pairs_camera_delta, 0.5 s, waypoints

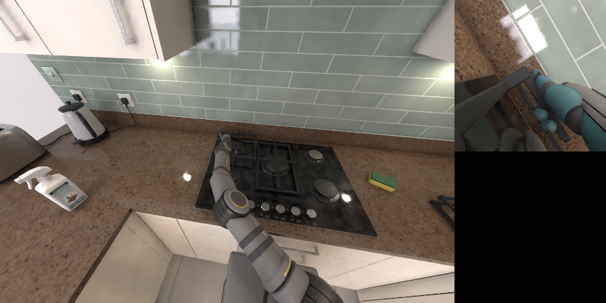R 8 -47 906, 21 31 93, 0 -95 32, 0, tips 50 85 63, 18 42 67, 4 39 66. Base. Head 10 43. Camera 618, 0 -73 -68

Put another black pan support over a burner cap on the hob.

position x=-8 y=+18 z=+15 rotation rx=+0.8 ry=-6.8 rz=+7.2 thumb thumb_x=+4 thumb_y=-4 thumb_z=+4 index index_x=+0 index_y=+1 index_z=-2 middle middle_x=+0 middle_y=+1 middle_z=-3 | base forward=+0 left=+0 turn_left=+0.0
